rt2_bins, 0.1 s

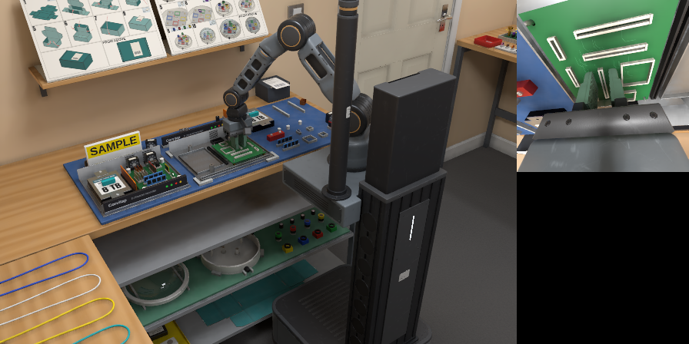R 434 210 902, -1 0 -100, 1 100 0, 21. Base. Camera -1029 1065 1810, 72 -46 -52, -55 -83 -2

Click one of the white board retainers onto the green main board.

0 129 120 132 128 128 124 178 128 128 128
